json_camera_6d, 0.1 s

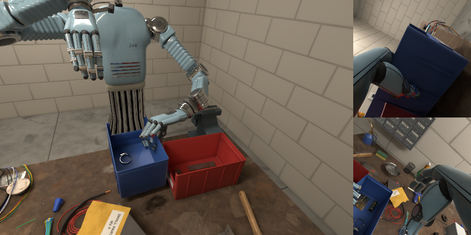R -233 -148 540, -6 84 54, 37 52 -77, 108, tips 16 23 126, 25 155 127, 7 155 127, -11 156 122, -28 156 103. L -84 101 675, -11 99 11, 88 5 47, 0, tips 16 -79 126, 23 -92 126, 7 -93 127, -11 -95 122, -28 -99 106. Camera 543, 6 -84 -54
{"right": {"position": [-0.233, -0.148, 0.540], "rotation": [0.928, -0.152, 0.340, 0.367, 0.524, -0.769], "gripper": 0.108, "thumb": [0.016, 0.023, 0.126], "index": [0.025, 0.155, 0.127], "middle": [0.007, 0.155, 0.127], "ring": [-0.011, 0.156, 0.122], "little": [-0.028, 0.156, 0.103]}, "left": {"position": [-0.084, 0.101, 0.675], "rotation": [-0.457, -0.152, 0.876, 0.882, 0.049, 0.469], "gripper": 0.000, "thumb": [0.016, -0.079, 0.126], "index": [0.023, -0.092, 0.126], "middle": [0.007, -0.093, 0.127], "ring": [-0.011, -0.095, 0.122], "little": [-0.028, -0.099, 0.106]}}

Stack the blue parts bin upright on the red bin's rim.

{"right": {"position": [-0.234, -0.149, 0.540], "rotation": [0.928, -0.152, 0.340, 0.367, 0.523, -0.769], "gripper": 0.108, "thumb": [0.016, 0.023, 0.126], "index": [0.025, 0.155, 0.127], "middle": [0.007, 0.155, 0.127], "ring": [-0.011, 0.156, 0.122], "little": [-0.028, 0.156, 0.103]}, "left": {"position": [-0.082, 0.065, 0.652], "rotation": [-0.463, -0.149, 0.873, 0.877, 0.064, 0.476], "gripper": 0.000, "thumb": [0.018, -0.096, 0.117], "index": [0.023, -0.085, 0.123], "middle": [0.006, -0.086, 0.124], "ring": [-0.011, -0.092, 0.121], "little": [-0.027, -0.099, 0.106]}}
